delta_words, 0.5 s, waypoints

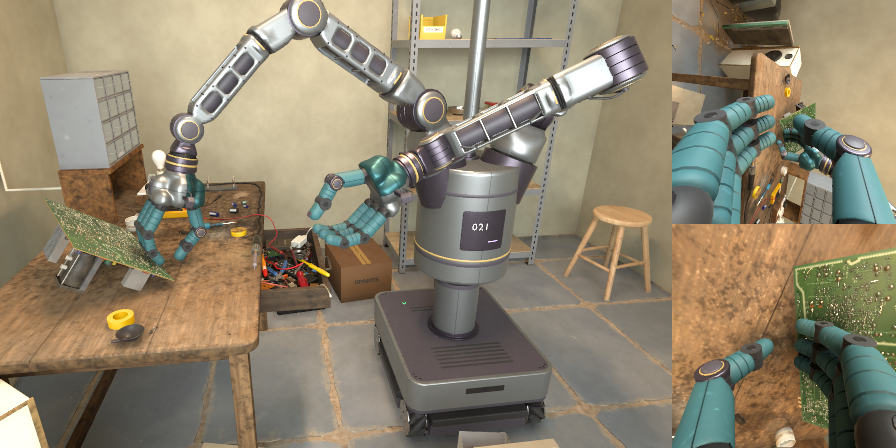R -474 540 1173, -22 96 -15, -79 -27 -55, 36, tips 0 -34 231, 37 31 235, 0 31 235, -37 31 234. L -31 395 1023, -82 40 -40, -36 -92 -17, 31, tips 0 31 232, 37 -28 235, 0 -28 235, -37 -28 234. Camera 1347, 0 36 93, 100 0 0

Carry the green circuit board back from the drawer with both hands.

R left 11 up 13 near 8 tipright 1 open 3t500500500i500501500m500503501r500504502 L right 0 open 1t500499500i500500500m500499499r500500501
